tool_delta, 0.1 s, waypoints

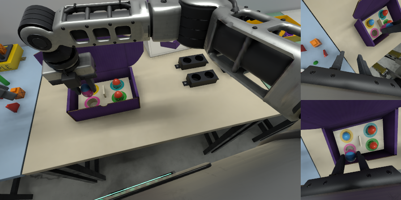R -199 365 275, -2 99 11, 97 -1 24, 35. L -393 327 235, 30 93 21, 83 -14 -55, 40. Base. Head -17 57. Camera 477, 0 84 54, 100 0 0

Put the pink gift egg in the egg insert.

R497494522501501500497 L501501500501500499500 B500500500 E504497
